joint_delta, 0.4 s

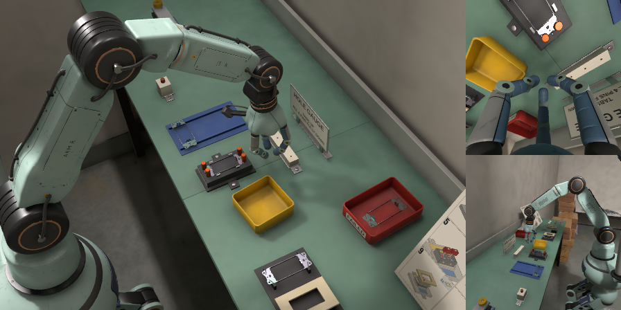R joints -3 24 96 -4 49 -13, 504 20 939, 3 -4 -100, 94 33 2, 16, tips 0 -16 147, 14 8 147, -14 8 147. Torso joints 241. Base. Camera 108 -754 1940, 24 61 -76, 89 -45 -8

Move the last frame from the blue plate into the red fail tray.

R389465572478477799501t500500501i500500500m500500500 B500500500
